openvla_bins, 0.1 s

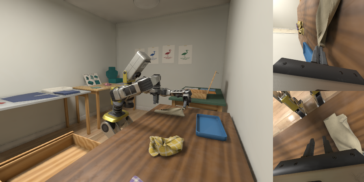R 167 97 1171, 0 99 16, 71 -11 69, 28. L 426 142 1216, -42 59 -69, 30 81 51, 2. Base. Camera 1203, 0 -99 -17

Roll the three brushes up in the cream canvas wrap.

128 128 128 128 128 128 65 130 127 128 122 126 135 7 128 128 128
